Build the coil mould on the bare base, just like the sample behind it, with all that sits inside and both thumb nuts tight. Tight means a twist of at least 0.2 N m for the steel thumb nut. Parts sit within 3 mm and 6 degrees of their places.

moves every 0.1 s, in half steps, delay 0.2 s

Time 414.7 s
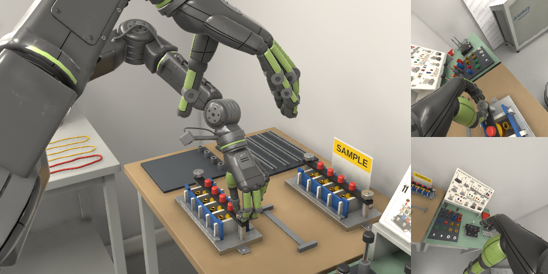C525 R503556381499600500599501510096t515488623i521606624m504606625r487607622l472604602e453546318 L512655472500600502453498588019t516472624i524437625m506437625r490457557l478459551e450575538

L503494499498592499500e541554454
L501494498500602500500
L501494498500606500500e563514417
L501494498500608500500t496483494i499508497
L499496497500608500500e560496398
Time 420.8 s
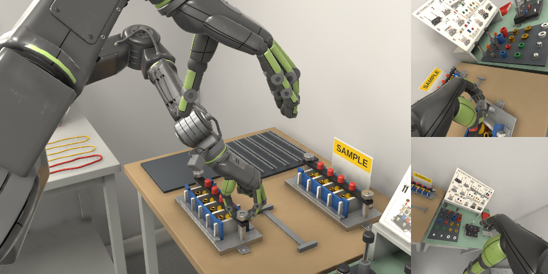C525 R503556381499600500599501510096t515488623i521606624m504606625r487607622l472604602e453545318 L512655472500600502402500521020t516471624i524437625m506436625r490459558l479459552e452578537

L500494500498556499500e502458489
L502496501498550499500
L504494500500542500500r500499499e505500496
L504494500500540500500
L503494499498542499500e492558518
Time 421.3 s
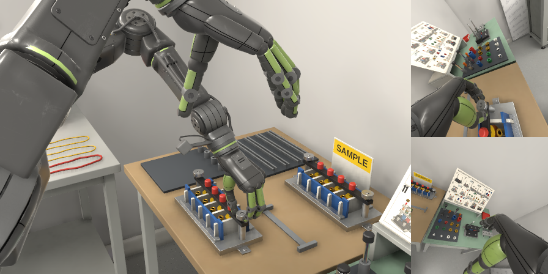C525 R503556381499600500599501510096t515488623i521606624m504606625r487607622l472604602e453546318 L512655472500600502427499569020t516472624i524437625m506437625r490458556l478458551e450568537

L502494501498542499500e494566515
Re500500500 L503494502500554500500e500576504
L503492499500572500500t498482494e511582490
L502492501498586499500e531566467
L503494499498596499500e548534447
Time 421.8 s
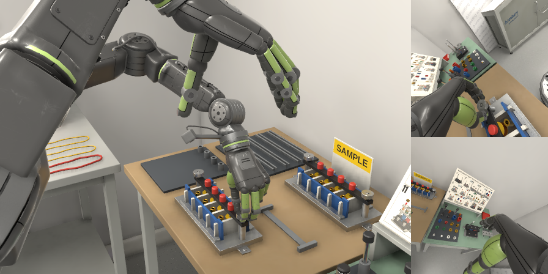C525 R503556381499600500599501510096t515488623i521606624m504606625r487607622l472604602e453546318 L512655472500600503466498594020t517472624i524437625m506437625r490457556l478458551e449583540

L503494499500604500500
L501494498500608500500t497483495i499509498
L499494497499608502500e563504402
L499496497501606503500e557488396
L498496499502592501500
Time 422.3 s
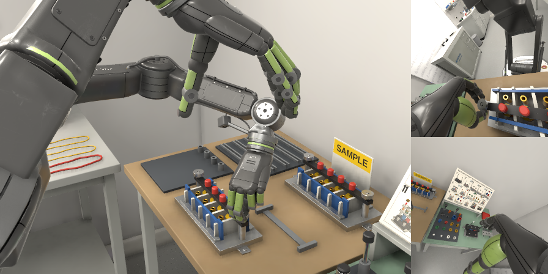C525 R503556381499600500599501510096t515488623i521606624m504606625r487607622l472604602e453546318 L512655472502600501556498583019t516470624i525435626m506436625r490457556l478458551e461593525

L498494499502554501500t498486496i498511497
hold
hold
hold
L498496499t499490497i498507498m500505498
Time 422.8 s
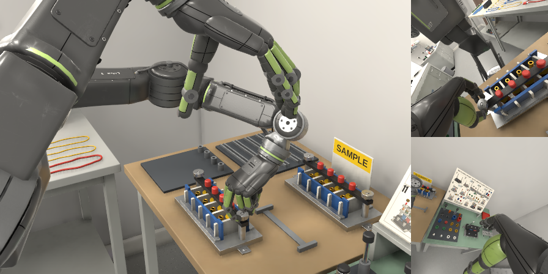C525 R503556381499600500599501510096t515488623i521606624m504606625r487607622l472604602e453546318 L512655472501600501591499542019t515470624i525435626m506436625r490457556l478458551e470592508

L498496499500500500500t500498500i500502500m500501500
Lt500502500i500498500m500499500
L498498499500492500500t500503500i500497500m500497500
L497498501500454500500t500506500i500494500m500495500r500500501l500500501
L496498502500414500500i499495499m500495500r500500503l501502503e466500573
L495496504500398500500i499498499r500501504l501502505
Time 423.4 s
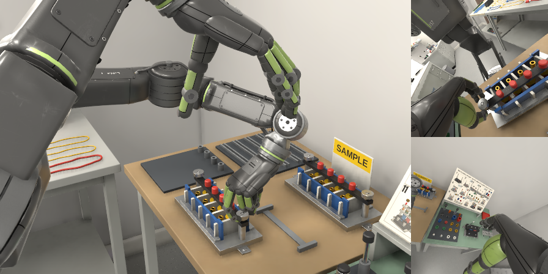C525 R503556381499600500599501510096t515488623i521606624m504606625r487607622l472604602e453546318 L512655471501600501588498548025t515472624i525432626m506434625r490457556l478458551e470592509

L495496504499394502500r500502506l500501503
L495498504499392502500r500500504l500500502e441490584
L496496502498394499500r500499503l500500502
L497496498498404499500r500500502
L497498498497416501500r500500502l500500502e463462539
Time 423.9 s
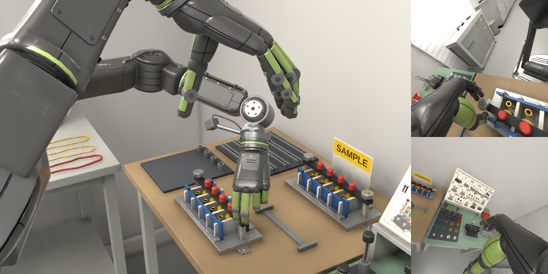C525 R503556381499600500599501510096t515488623i521606624m504606625r487607622l472604602e453546318 L512655472501600503511497599033t515477624i524429625m506429625r490459562l478460556e457591531

L498498499498424499500l500500502
L497498501498436499500r500501501
L497498498498446499500r500501501
L496498500500450500500e505458491
L497498498499452502500l501501501
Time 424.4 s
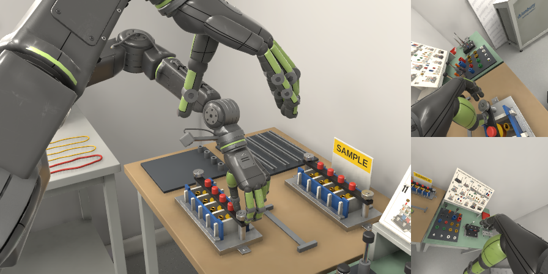C525 R503556381499600500599501510096t515488623i521606624m504606625r487607622l472604602e453546318 L512655472501600502446499584033t515477624i524429625m506429625r490459565l478460559e448581541

L496500500499448502500r500500501
L497500501500444500500
L499498502501442498500
L499498502500436500500e517518487
L498498499500418500500
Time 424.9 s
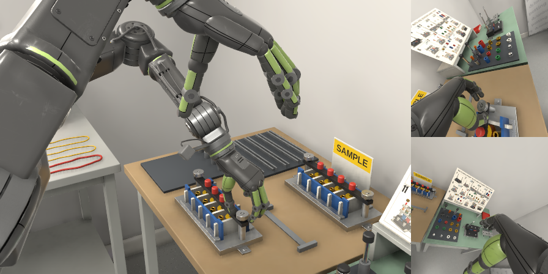C525 R503556381499600500599501510096t515488623i521606624m504606625r487607622l472604602e453546318 L512655472500600501411500545033t515477624i524429625m506429625r490460566l479461560e448576540

L499498497501400498500
L498502499501394498500e557522436
L498498499500394500500
L497498501502392501500e558518423
L497496501502394501500
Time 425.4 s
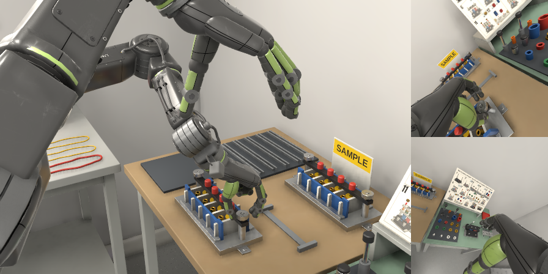C525 R504556381499600500599501510096t515488623i521606624m504606625r487607622l472604602e453546318 L512656472501600501408501461033t515477624i524429625m506429625r490460566l479461560e457582531

L496500500502394501500e541526422
L496502500499406502500e532504435
L497500498499446502500
hold
hold
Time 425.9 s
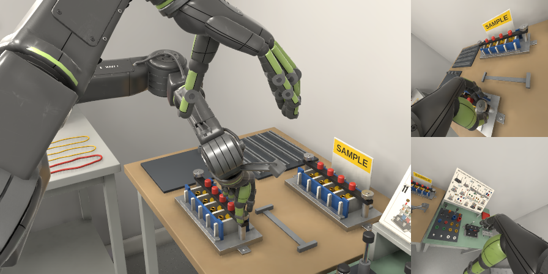C525 R504556381499600500599501510096t515488623i521606624m504606625r487607622l472604602e453546318 L512655472501600501475501403033t515477624i524429625m506429625r490460566l479461560e469586512

Lt500496500i500507500m500505500
Li500509500
L499498502t500496500i500504500m500505500
Lt500496500i500503500m500505500
Li499500500m500501500
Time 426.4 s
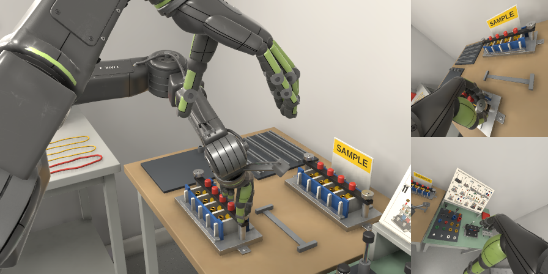C525 R503556381499600500599501510096t515488623i521606624m504606625r487607622l472604602e453546318 L512655472501600501477501403024t515474624i524435625m506434625r490460566l479461560e470586510

Lt500497499i499501500m500502499
Lt501490497i499504498m500505497r500500497l500499498
Lt501484495i499508497m499509496l501500497
L499498502500512500500i499508498r500500497l501500497
L499498502501554498500t500490497i499505499m500506498r500500497l501500497
L498496503501590498500m500506498r500500497e474470556
L498496503500604500500t501489497r500500497l500500498
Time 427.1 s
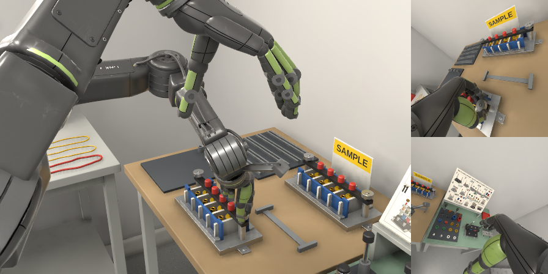C525 R503556381499600500599501510096t515488623i521606624m504606625r487607622l472604602e453546318 L512655472501600501476501403020t515471624i523437624m506435625r490460564l479461558e470586511

L499496502500606500500t501487497i500505499m500506498r500500497l500500498e455472571
L499496502500606500500t500484495i500506498m500507497l500500498
L499496502500606500500t500483495r500499497l500499498e444482571
L499496502498606499500i499506498l500499498
L501496503498600499500t500482495i499507498m500509497e455478545
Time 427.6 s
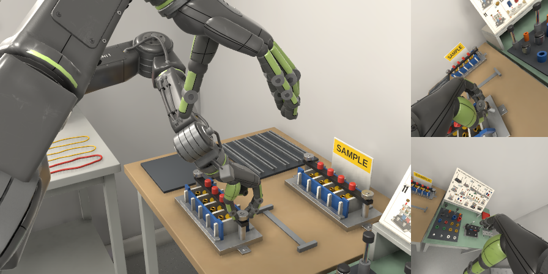C525 R503556381499600500599501510096t515488623i521606624m504606625r487607622l472604602e453547318 L512655472500600502407501464020t516472624i524437625m506436625r490460559l479461554e459579528

L502496501498582499500r499499499l500499499
L500496500498564499500e488460505
L500496500497556501500
L500496500499552502500r500498499l500499499
L503494499500544500500t499485496i499506499m499507497
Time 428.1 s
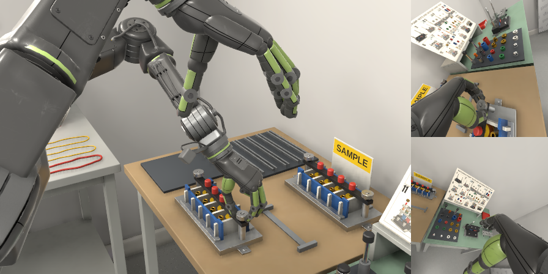C525 R503556381499600500599501510096t515488623i521606624m504606625r487607622l472604602e453546318 L512656472501600502411500546019t516471624i524438625m507436625r490458557l478459551e450572538

L503494499499540497500t499483495m499508497e498518508
L503494499499538497500t499482494i498507498
L502494501498540499500e493568519
L502494501500544500500i499506498e493572517
Re500500500 L503494502500558500500e503582502
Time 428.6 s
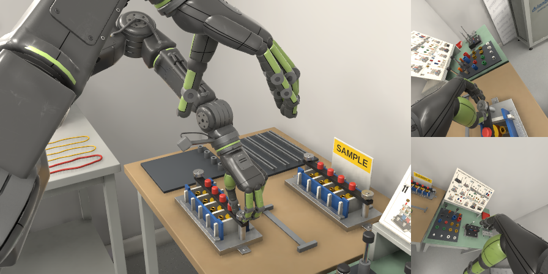C525 R503556381499600500599501510096t515488623i521606624m504606625r487607622l472604602e453546318 L512656472501600502438499579019t516472624i524438625m506437625r490457556l478458550e450571538

L504492500500576500500e516576484
L503492499498590499500
L503494499498598499500
L503494499500604500500
L501494498500608500500t497483495i498508498e566506409
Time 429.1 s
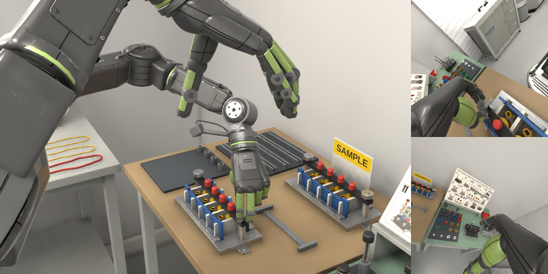C525 R503556381499600500599501510096t515488623i521606624m504606625r487607622l472604602e453546318 L512656472501600502496498600019t517471624i524437625m506436625r490457556l478458550e453590536

L501494498500608500500
L502494497502606501500e555490395
L500494496502582501500t496485495i498510497m500510496
L499494497502540501500
hold
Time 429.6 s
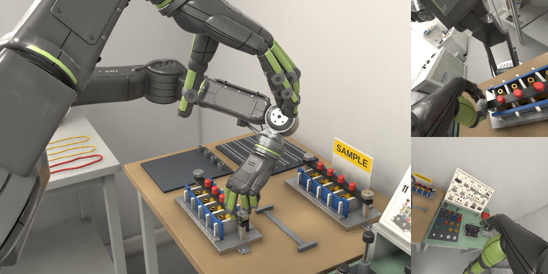C525 R503556381499600500599501510096t515488623i521606624m504606625r487607622l472604602e453546318 L512656472501600500582499558019t517470624i524435626m506435626r490457556l478458550e468592513

hold
hold
L499496497501500498500t498492498i500505499m500505498
Lt501500500i500500501m500501500
Lt500502500i500498500m500498500
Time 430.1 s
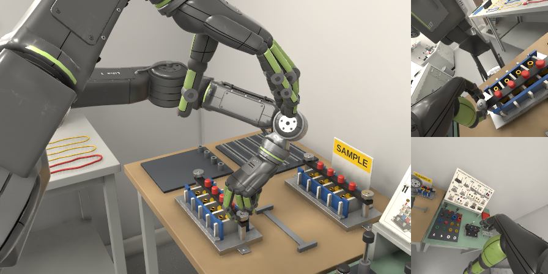C525 R503556381499600500599501510096t515488623i521606624m504606625r487607622l472604602e453546318 L512655472500600501591499542019t516470624i524436626m507435626r490457556l478458550e470592508

L499496497500492500500t500504500i499496500m500496500
L498498499500456500500t499506500i499494499m500495499r500501502l500501501
L496498502502414501500t499505500r500504504l501502505e467502571
L495496504500396500500t499503500r500501505l500501504
L495496504498394499500i501500500r500501503l500500504e443494592
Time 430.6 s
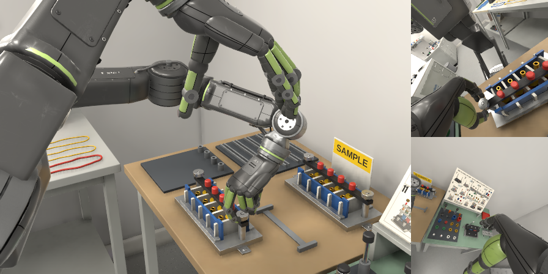C525 R504556380499600500599501510096t515488623i521606624m504606625r487607622l472604602e452546318 L513655471501600501584498555029t516474624i524431626m507431626r490457556l478458551e469592512

L495498504497392501500i500501500r500499504l501501504
L496496502497394501500i500501500m500501500l501501504e440482574
L496498500499406502500r500500503l501501503
L497498498500418500500r500500502e468460534
L498498499498426499500
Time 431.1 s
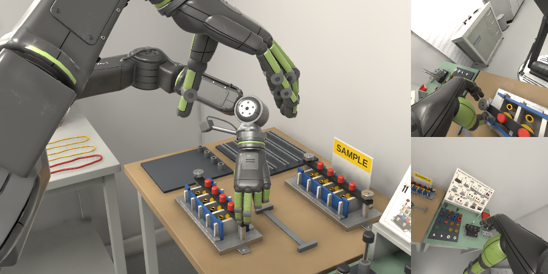C525 R503556381499600500599501510096t515488623i521606624m504606625r487607622l472604602e452546318 L512655472501600502500498600033t515477624i524429626m507429625r490459563l479461558e454589535

L497498501498438499500r500501501
L496500500500448500500r500501501e499454497
L497498498500452500500e507446488
L497498498500454500500
L496500500500450500500
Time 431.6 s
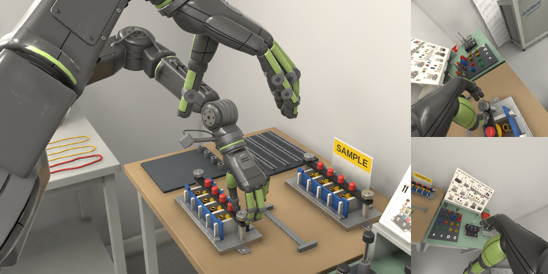C525 R503556381499600500599501510096t515488623i521606624m504606625r487607622l472604602e453546318 L512655472501600502439499579033t515477624i524429626m507429625r490460565l479461559e448577540

L497500501500446500500
L499498502498444499500
L499498502498440499500
L499498502500424500500e523522481
L498498499500406500500
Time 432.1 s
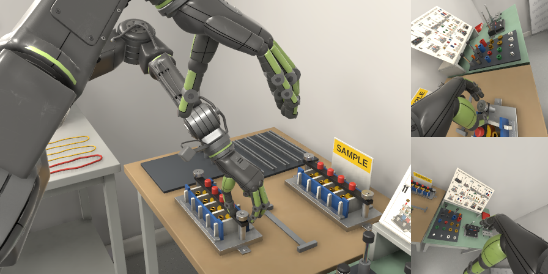C525 R503556381499600500599501510096t515488623i521606624m504606625r487607622l472604602e453546318 L512655472500600501409500542033t515477624i524429626m507429625r490460566l479461559e449575539

L498498499500396500500e555516442
L499498497501394498500
L498500499502392501500e560522422
L497502501501394503500
L497498501502394501500e543526423
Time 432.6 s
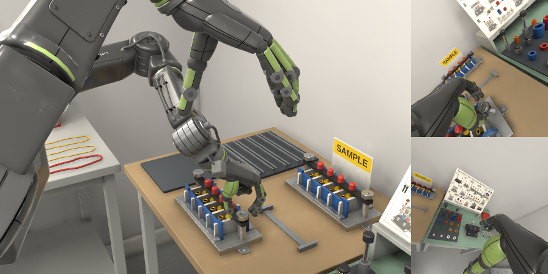C525 R503555381499600500599501510096t515488623i521606624m504606625r487607622l472604602e452545318 L512655472502600500410502457033t515477624i524429626m507429625r490460566l479461559e460581528

L494500499502398501500e536516428
L494498499501434503500
L497496501499476502500
L497498501500496500500
Lt500496500i500505500m500505500
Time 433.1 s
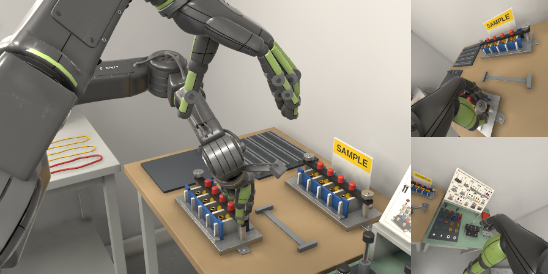C525 R503556381499600500599501510096t515488623i521606624m504606625r487607622l472604602e453546318 L512655472501600501473502404033t515477624i524429626m507429625r490460566l479461559e470587511

Li500506500
Lt500496500i500506500m500505500
Lt499496500i500505500m500504500
Lm499500500
Lt500501500i500502499m500501499
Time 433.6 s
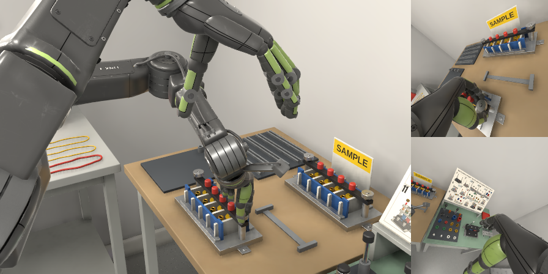C525 R503556381499600500599501510096t515488623i521606624m504606625r487607622l472604602e453546318 L512655472501600501477502403024t516474624i524435626m507434625r490460566l479461559e470587510

Lt501494498i499504498m500504498r500500499
Lt501488497i499507498m500507498r500500497l500500497
L497498501500504500500t501488497
L499498502500540500500r500500497l501500497
L499498502500582500500m500506498r500500497l501499498e479472548
L498498503500602500500l501499498
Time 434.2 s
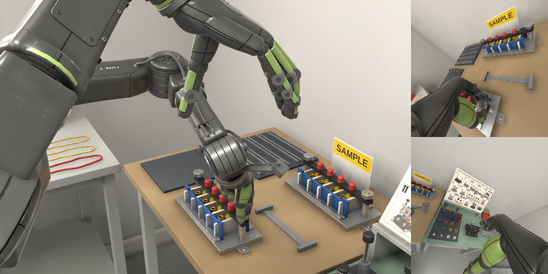C525 R503556381499600500599501510096t515488623i521606624m504606625r487607622l472604602e452546318 L512655472501600502476502403020t515471624i524437625m506435625r490460563l479461557e470587510

L499498502500606500500t501488497i499506498m500507498r500500497l500500498e458472571
L499498502500606500500t501485496i499507498m499507497l500500498
L499496502497606501500t501483495i499507498m499507497r500499497l500500498e445482574
Re504498498 L499496502497606501500t501482495i499508498m500507497l500499498
L500498500498604499500e453478549
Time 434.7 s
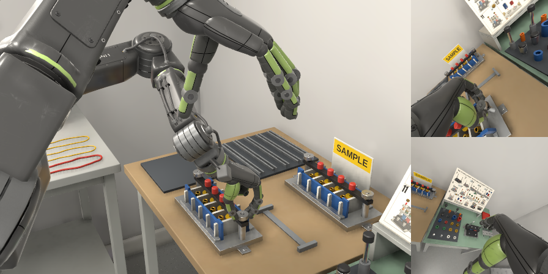C525 R503556381499600500599501510096t515488623i521606624m504606625r487607622l472604602e453546318 L512655472501600502409501459019t516472624i524438625m506436625r490460559l479460554e460580527

L499496502498586499500t499482494i498509497m500508497r499499499l500499499
L500496500498566499500e487466506
L500496500498556499500
L500496500500554500500i499509497r500499499l500499499e505454484
L502496501500546500500
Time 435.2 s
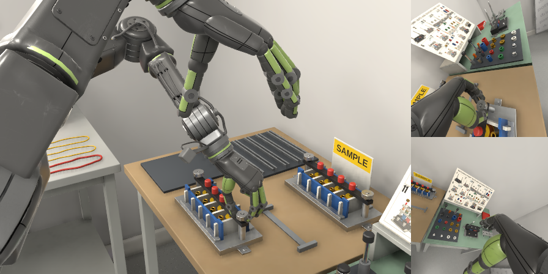C525 R503556381499600500599501510096t515488623i521606624m504606625r487607622l472604602e453546318 L512656472500600502412500548019t516471624i523438625m506437625r490458557l478459551e450573538

L503494499498540499500t500484496i499507498m500507498r500499499e503506499
L503494499498538499500t500482495i498508498
L502494501500540500500t500481494m500507497e493564519
L502494501500540500500t499483495m500506498
L502494501500552500500t498485496i499507498e500576507
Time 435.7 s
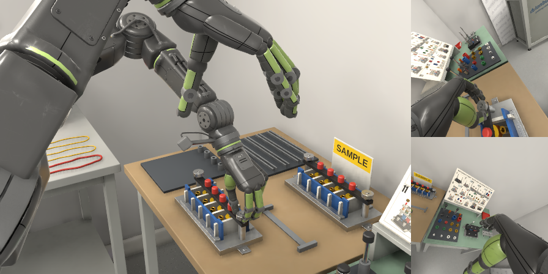C525 R503556381499600500599501510096t515488623i521606624m504606625r487607622l472604602e453546318 L512656472501600502440499580019t516472624i524438626m506437625r490457556l478458551e450571537

L502494501500572500500t498487496m500505498e510588492
L502494501498586499500t497488497i499506498m500504498
L502494501498596499500t497489497
L503494499500602500500
L503494499502606501500e566508411
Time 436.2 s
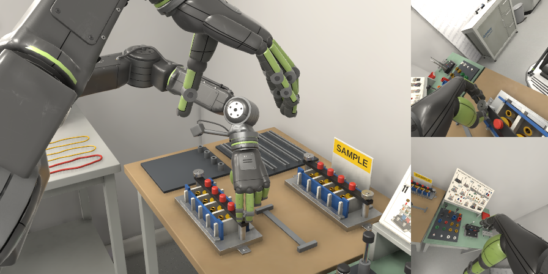C525 R503556381499600500599501510096t515488623i521606624m504606625r487607622l472604602e453546318 L512656472501600502491498600019t517472624i524438626m506437625r490457556l478458551e452590537

L501496498502608501500i499508497
L501496498500608500500t497488497i498509497m500506498e558492397
L499496497501594503500t497487496i498511497m500507497
L499494497502554501500t497485496m500508497
Lt497486496
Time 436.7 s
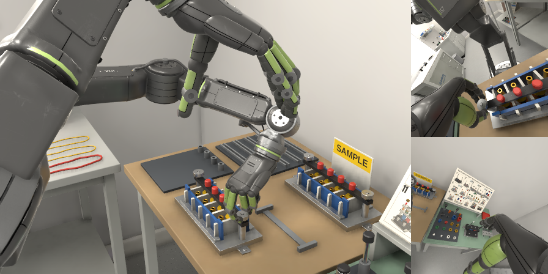C525 R503556381499600500599501510096t515488623i521606624m504606625r487607622l472604602e453546318 L512656472502600501578498562019t516470624i524436626m506436625r490457556l478458551e467592515

L498496499t497487496
Lt498488496i498510497
Lt499492498i499506498m500505498
Lt500498500i500501500m500501500
L499498497t500501500i500498500m500499500
Lt500503500i500496500m500497500
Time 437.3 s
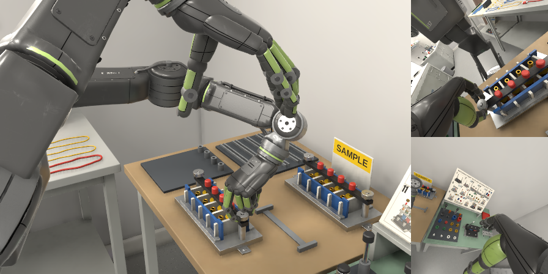C525 R503556381499600500599501510096t515488623i521606624m504606625r487607622l472604602e453546318 L512656472501600501591498542019t515470624i524436626m506436626r490457556l478458551e470592509

L498498499500486500500t500507500i500492500m500494500r500500501l500500501
L497496501500446500500t500507500i499494499m500494499r500500503l500502504e485500540
L496496502499410502500t500504500m500497500r500501504l500501503
L495496504499396502500i499500499r500502507l500501504e452500588
L495498504499392502500i499502500r500501504
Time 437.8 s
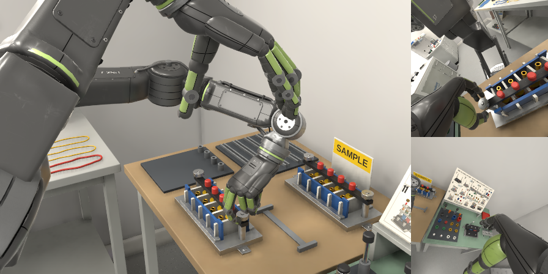C525 R504556380499600500599501510096t515488623i521606624m504606625r487607622l472604602e453546318 L513656471502600501586498551030t515475624i525429626m506431626r490458556l478458551e468592513

L496496502500392500500r500499503l501502504e439486583
L496496500498396499500i500501500r500500502
L496496500498410499500r500501503l501501503e452472553
L496498500497418501500e468460534
L497498498498428499500
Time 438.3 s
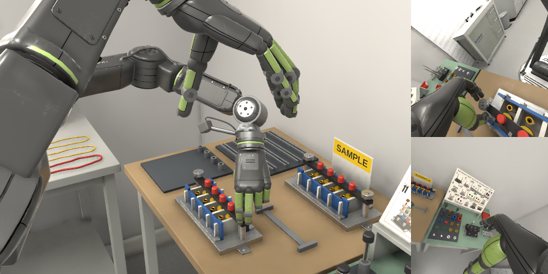C525 R503556381499600500599501510096t515488623i521606624m504606625r487607622l472604602e453546318 L512656472501600502496498600034t515478624i523429625m506429626r490459564l478461558e453589535

L498498499498442499500
L497500501499450502500e499456497
L497498501500452500500
L497498498500452500500e507462488
L495500497500450500500
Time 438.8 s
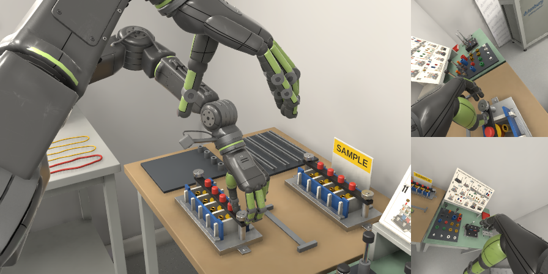C525 R503556381499600500599501510096t515488623i521606624m504606625r487607622l472604602e453546318 L512656472501600501438499578034t515478624i524429625m506429626r490460566l479461559e448577540

L497498498500446500500
L499498502500442500500
L501498503500438500500
L499498502500420500500
L497500501501402498500e545524455
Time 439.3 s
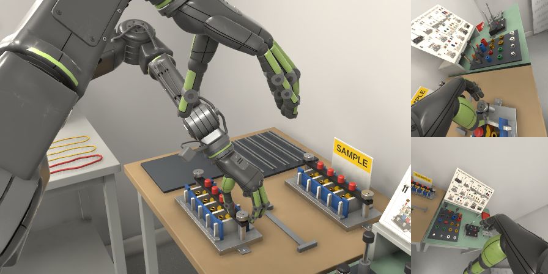C525 R503556381499600500599501510096t515488623i521606624m504606625r487607622l472604602e453546318 L512656472500600501411500545034t515478624i524429625m506429626r490460566l479461559e449576539

L498500499501394498500
L499498497500394500500e560518426
L498498499500394500500
L496500500502394501500e551524418
L496502500501394503500
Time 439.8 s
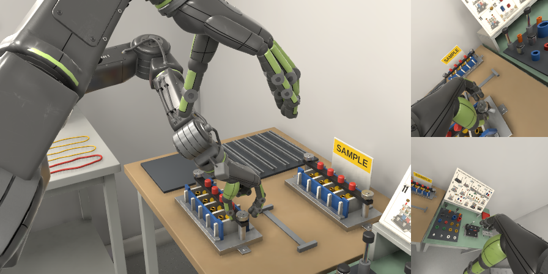C525 R503556381499600500599501510096t515488623i521606624m504606625r487607622l472604602e453546318 L512655472501600500411501454034t515478624i524429625m506429626r490460566l479461559e460582527

L496500500501404503500e532516435
L496500500502442501500
hold
hold
Lt500495500i500505500m500506499
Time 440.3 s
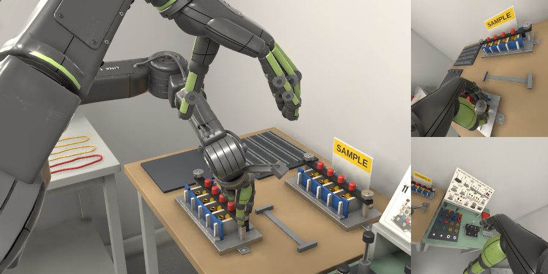C525 R504556380499600500599501510096t515488623i521606624m504606625r487607622l472604602e453547318 L512656472501600502477502403034t515478624i524429625m506429626r490460566l479461559e470587510

hold
Lt500495500i500505500m500506500
L497498501t500496500i500505500m500504500
Li500501500m500501500
Lt500491498i499503499m500504498r500500498l500500498
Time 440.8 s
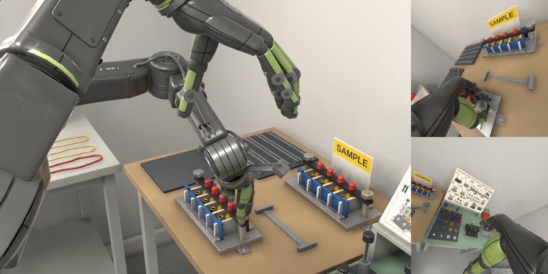C525 R503556381499600500599501510096t515488623i521606624m504606625r487607622l472604602e453546318 L512655472501600502477502403024t515474624i524434625m506434625r490460566l479461559e470587510

Lt501484495i499506498m500507497r500500497l501500497
Lt501483494i499507497m500508496r500500497
L498498503500510500500t501482494i499509497m500510496r500500497l501499497
L498498503500548500500t500486496i499507498m500509497r500500497
L498496503498586499500t500488497i499505499m500507498r500500497l500500498e476468553
L498496503498602499500r500500497l500500498
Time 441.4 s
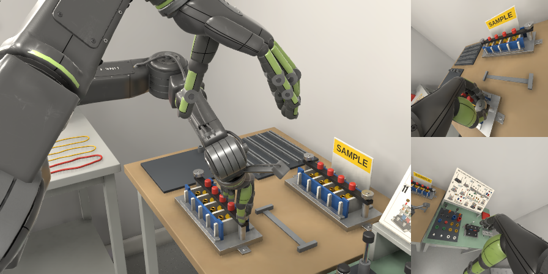C525 R503556380499600500599501510096t515488623i521606624m504606625r487607622l472604602e453547318 L512656472501600502474502403020t516471624i524437624m506436625r490460562l479461556e470587510

L498498503500608500500t500485496i499505499m499507497l500500498
L499498502500606500500t500483495i499506498m499508497r500499497l500499498e449480574
L499496502500606500500t500481494i499507498
L501496503500606500500t499481494m500508497l500499499e443480564
L501496503498602499500r500499499l500499499
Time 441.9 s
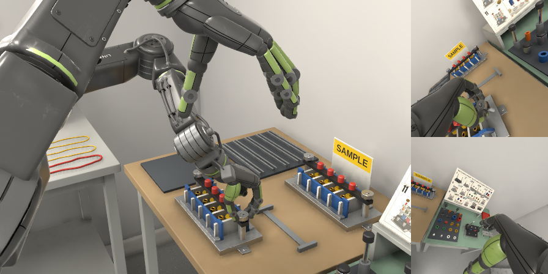C525 R503556381499600500599501510096t515488623i521606624m504606625r487607622l472604602e453546318 L512656472500600501412501453020t517472624i524437625m506437625r490460559l479460553e460580528

L502496501498584499500e471474525
L502496501498566499500e488456505
L500496500498558499500r499499499
L501496498498554499500
L503494499498546499500
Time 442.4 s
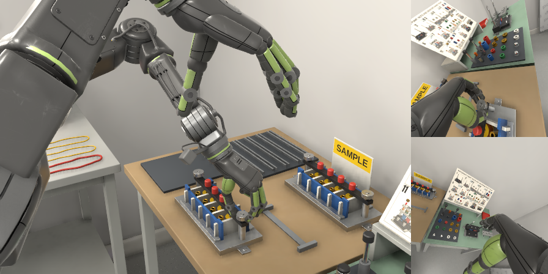C525 R503556381499600500599501510096t515488623i521606624m504606625r487607622l472604602e453546318 L511656472500600502411499545019t517471624i524437625m506437625r490458556l478459551e450572538

L503494499498540499500
L503494499498538499500e494548518
L503494499498540499500t497482494r500499500
L503494499500542500500e494566515
Re503502502 L503492499500556500500e502580504
